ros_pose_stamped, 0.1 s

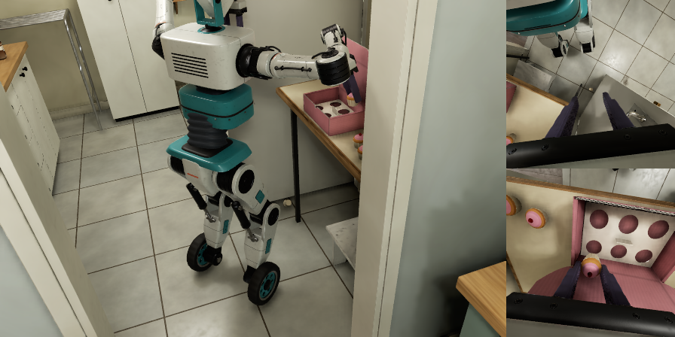R 307 -459 983, 24 -25 -94, 59 81 -7, 43. L 348 132 1120, 0 0 -100, 0 100 0, 55. Base. Camera -1061 -1085 1679, 63 54 -56, 60 -80 -9
right_pose: {position: {x: 0.3072, y: -0.4585, z: 0.9832}, orientation: {x: 0.299, y: 0.938, z: -0.084, w: 0.155}}
right_gripper: {position: 0.0431}
left_pose: {position: {x: 0.3483, y: 0.1324, z: 1.1197}, orientation: {x: 0.000, y: -1.000, z: 0.002, w: 0.001}}
left_gripper: {position: 0.0553}
base: {forward: 0.0000, left: 0.0000, turn_left: 0.000}

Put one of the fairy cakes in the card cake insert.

right_pose: {position: {x: 0.3075, y: -0.4595, z: 0.9572}, orientation: {x: 0.299, y: 0.938, z: -0.084, w: 0.155}}
right_gripper: {position: 0.0421}
left_pose: {position: {x: 0.3481, y: 0.1324, z: 1.1196}, orientation: {x: 0.000, y: -1.000, z: 0.001, w: 0.001}}
base: {forward: 0.0000, left: 0.0001, turn_left: 0.000}
